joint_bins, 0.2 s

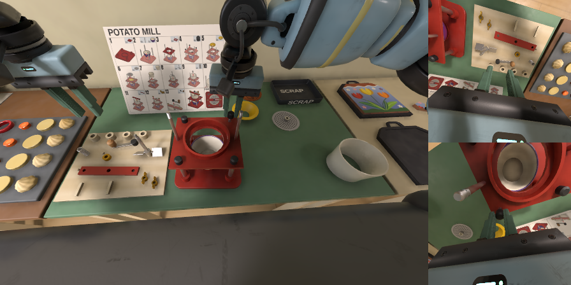R joints 131 24 -92 100 -78 92 -94, 482 -72 166, 0 0 -100, 17 98 0, 18. L joints 133 55 -82 112 106 -105 60, 450 264 224, -1 -1 -100, 0 100 -1, 31. Torso joints 381. Base. Head -4 56. Camera 194 -5 450, 55 -4 -83, -7 -100 0

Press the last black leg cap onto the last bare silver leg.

127 127 127 128 127 127 128 0 128 128 128 128 128 128 128 71 128 128 128 128 128 128
